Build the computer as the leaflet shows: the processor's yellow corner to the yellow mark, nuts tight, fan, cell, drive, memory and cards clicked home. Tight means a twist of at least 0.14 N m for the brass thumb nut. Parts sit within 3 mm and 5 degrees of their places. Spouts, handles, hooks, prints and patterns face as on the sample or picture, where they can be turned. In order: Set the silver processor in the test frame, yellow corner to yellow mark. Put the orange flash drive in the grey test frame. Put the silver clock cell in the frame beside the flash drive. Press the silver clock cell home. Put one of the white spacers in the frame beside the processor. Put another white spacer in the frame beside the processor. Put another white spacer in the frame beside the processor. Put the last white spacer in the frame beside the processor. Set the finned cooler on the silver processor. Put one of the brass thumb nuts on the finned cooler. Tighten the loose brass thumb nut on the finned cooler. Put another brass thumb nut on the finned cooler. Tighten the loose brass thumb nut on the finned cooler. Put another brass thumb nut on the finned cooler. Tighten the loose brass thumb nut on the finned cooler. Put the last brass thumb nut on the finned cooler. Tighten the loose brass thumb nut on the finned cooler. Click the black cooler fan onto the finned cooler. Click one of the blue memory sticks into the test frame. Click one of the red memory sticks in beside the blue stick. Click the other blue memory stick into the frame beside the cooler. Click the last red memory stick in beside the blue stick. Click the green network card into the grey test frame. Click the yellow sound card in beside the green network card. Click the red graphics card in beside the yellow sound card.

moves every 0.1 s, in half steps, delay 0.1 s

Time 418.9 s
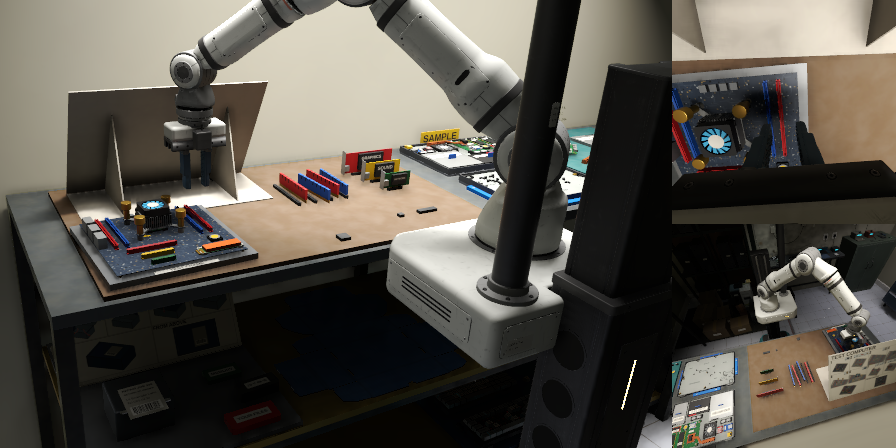C523 R440622575500600500583500555023e514514546

R590506588
R591506590
R591506590501498499500
R591504590
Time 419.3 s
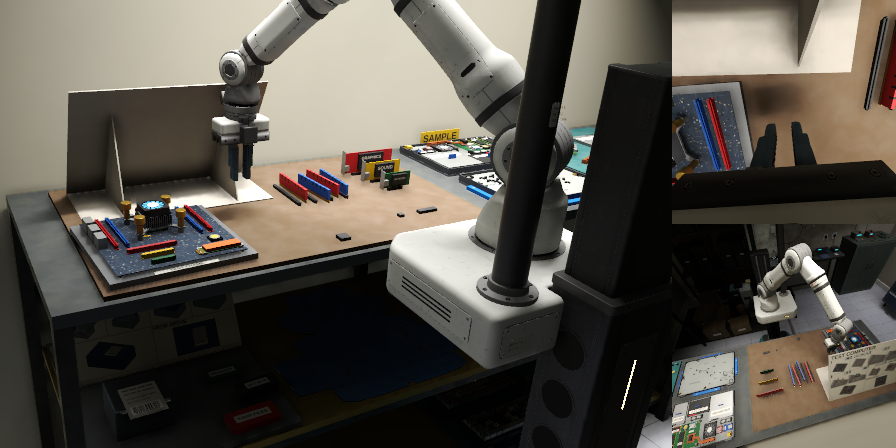C523 R460624594499600500583501556017e524508556

R590506588500498500500
R590506588
R590506588501498499500
R581506580
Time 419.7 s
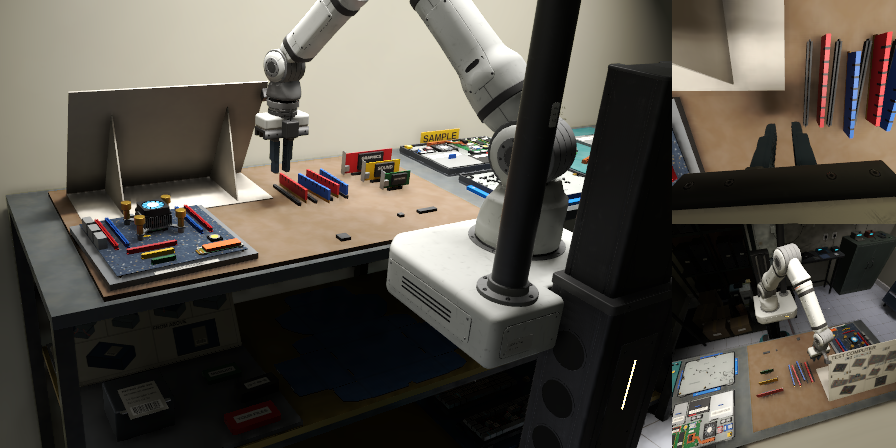C523 R480625613499600499582501557017e534506565

R567506566
R547512546
R527522527
R511526511
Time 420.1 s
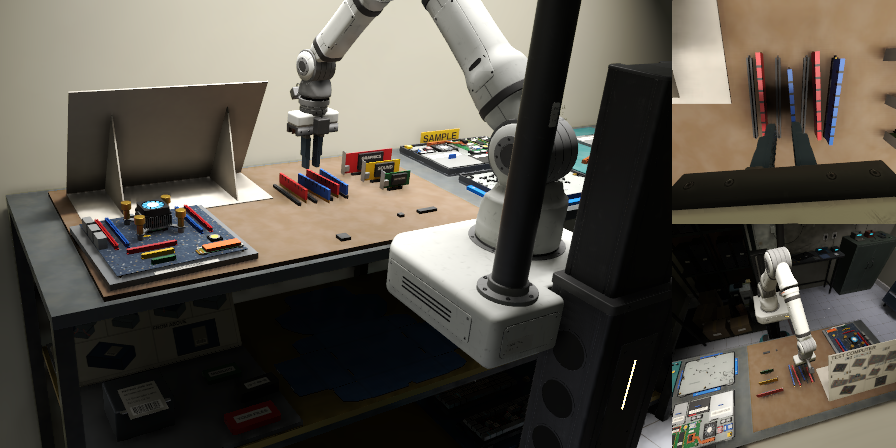C523 R495627627499600500582501558017e541507573

R504522504
R500514500
hold
hold
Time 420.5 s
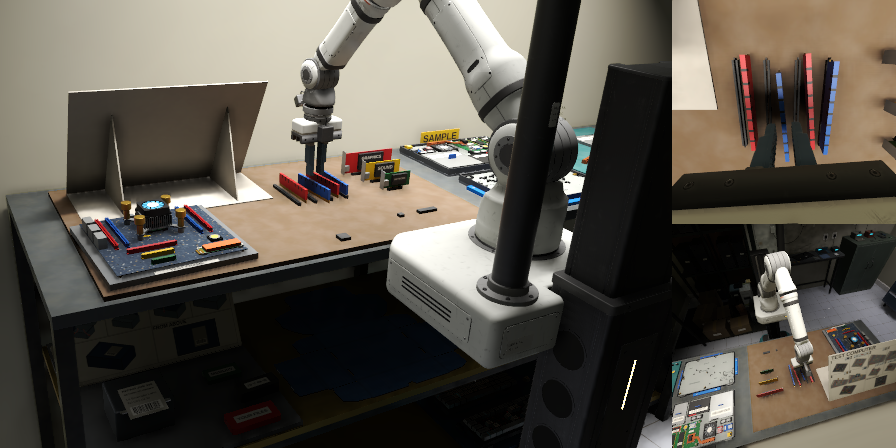C523 R496631629500600500582500558017e540509575

hold
R500506500501498499500
R500514500503498497500
R500522500501500496500
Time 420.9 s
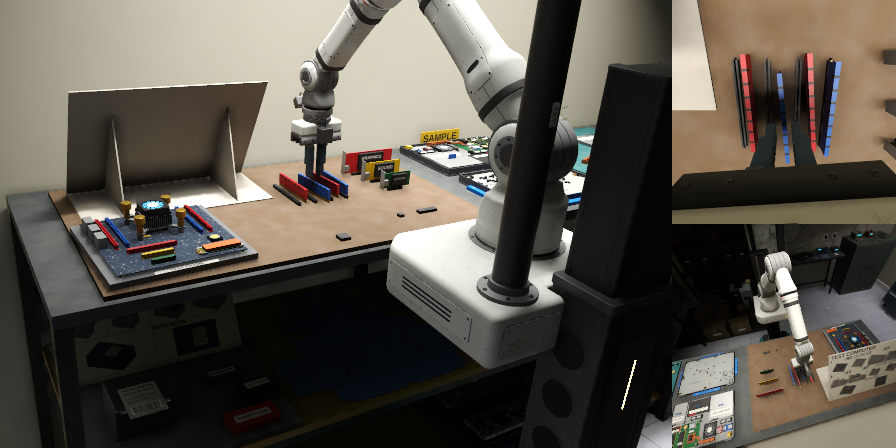C523 R496633629500600501581499558017e540509575

R501526501501500496500
R501522501
R500516500501500499500
hold
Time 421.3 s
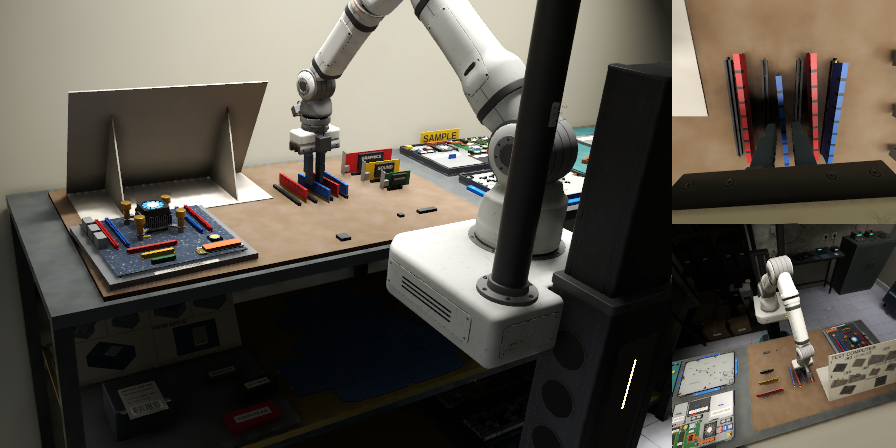C523 R496637629503600502581497559017e538512577

R500504500
hold
hold
R500498500500500500482
hold
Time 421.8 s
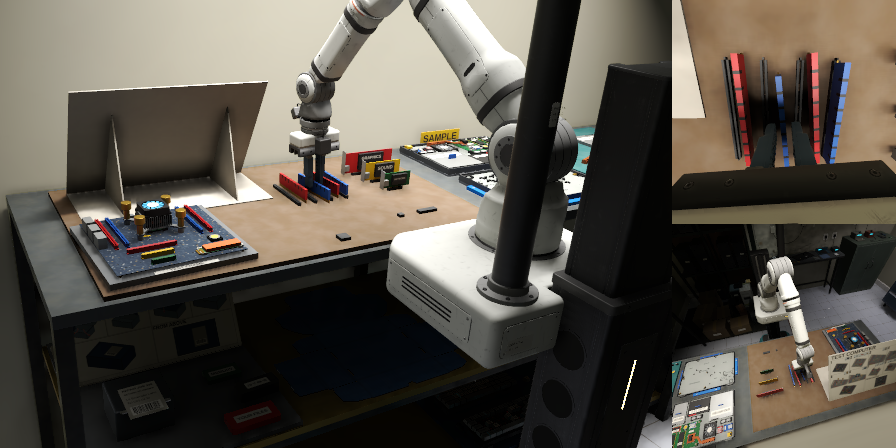C523 R496638629503600502581496558017e537513577

hold
hold
hold
hold
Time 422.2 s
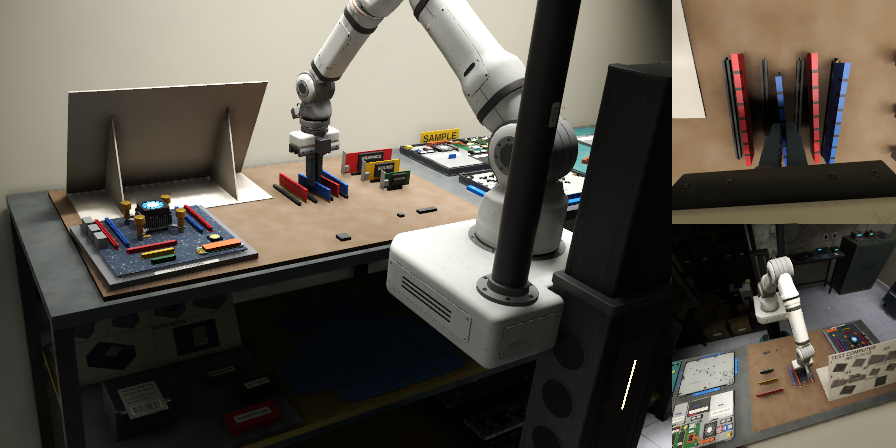C523 R496638629503600502581496558005e537513577

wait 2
R501486499
R500472497
R493456493
R486450486
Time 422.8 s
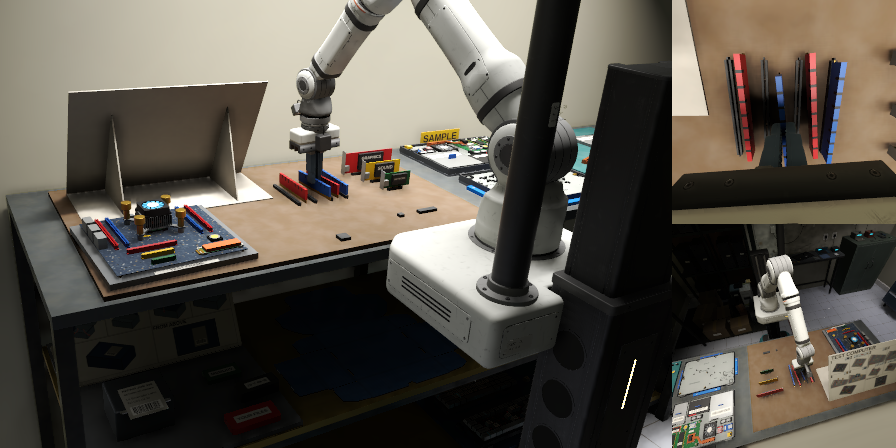C523 R496635629503600502581496558004e538511576

R467458468
R446474450
R426484433499502501500
R413486420
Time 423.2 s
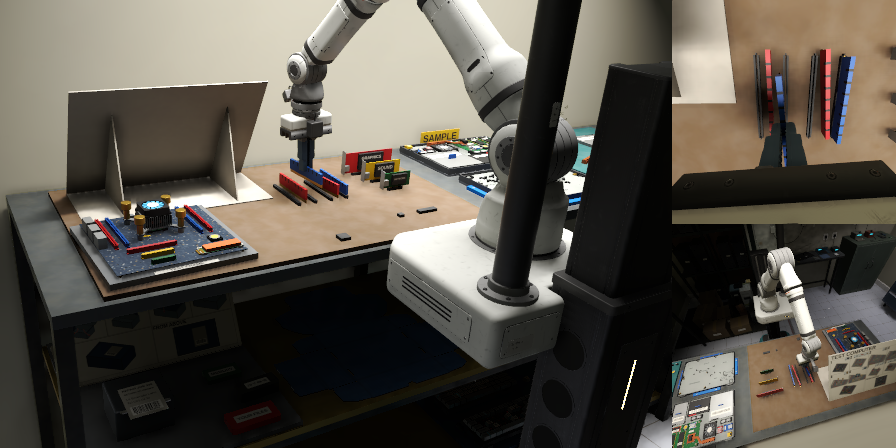C523 R489627622503600502581496558004e537507570

R409484413
R407482412
R406484413499502501500
R407484415
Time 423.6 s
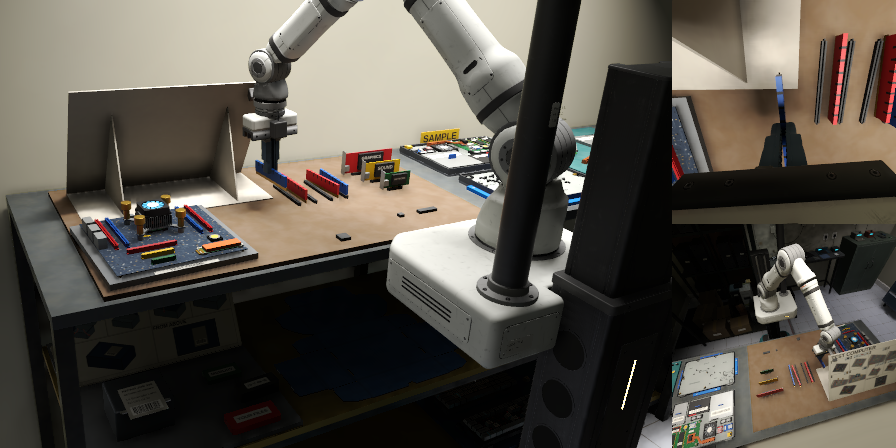C523 R470624605503600502582497558004e528507560

R409484413
R407482412497500503500
R406482413
R407484415499502501500
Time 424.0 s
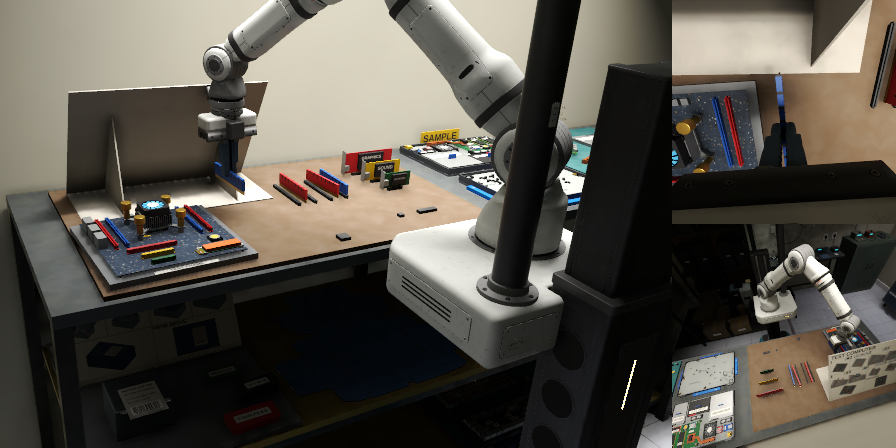C523 R449620586502600501582498557004e519511551

R406484413
R406482413500502503500
R407482415
R410484415
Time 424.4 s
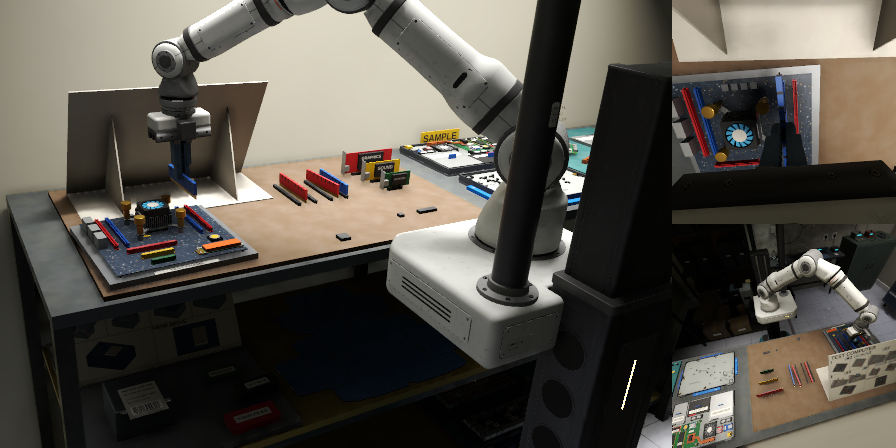C523 R429617567501600501583498556004e509518542

R414490419499500501500
R421496429
R441508448499502501500
R463524466
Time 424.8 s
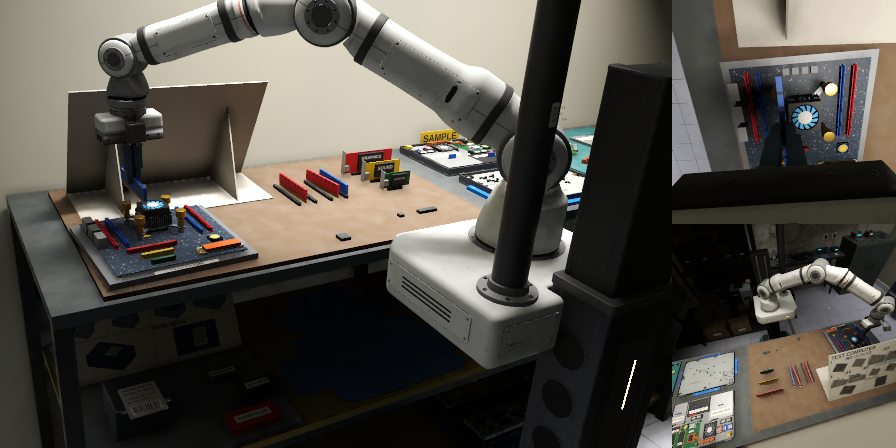C523 R410614550501600500583499556004e499532534

R481536482499500501500
R494544494
R500544500
R500538500
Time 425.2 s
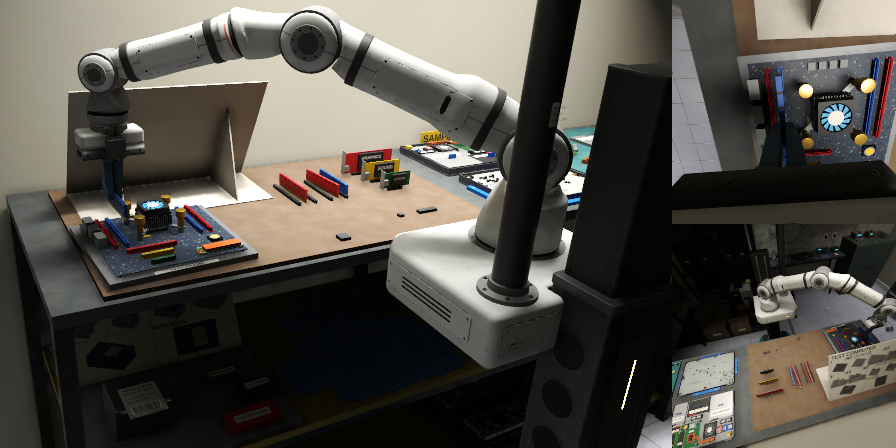C523 R405622545501600500583500555004e494540532

R500526500
R500516500
hold
hold
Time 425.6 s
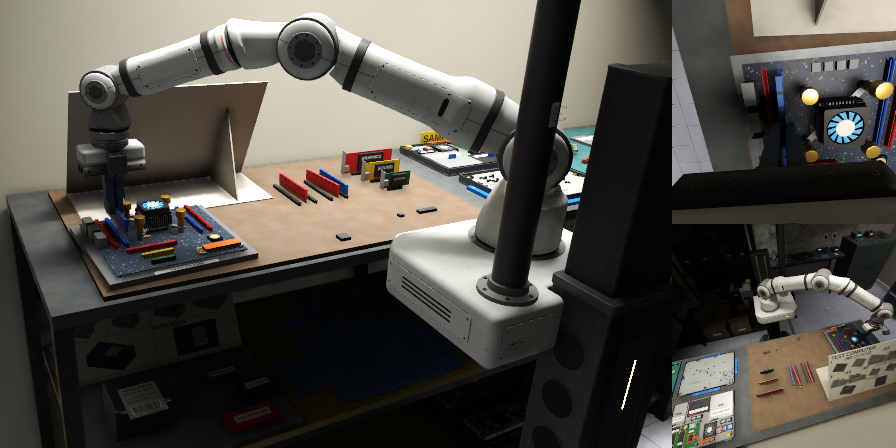C523 R405628545500600500583500555004e493543533

R500500500
hold
hold
R501500501
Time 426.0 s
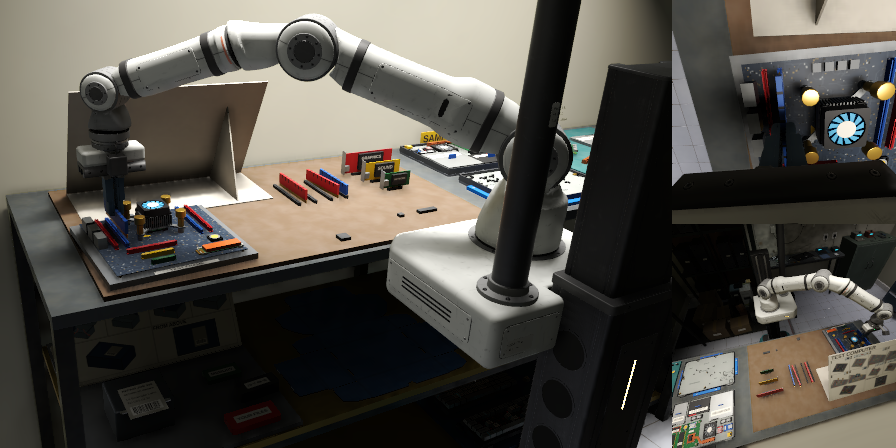C523 R405628545500600500583500555004e493543533

R501504501
R499508501
R499512501
R500512500
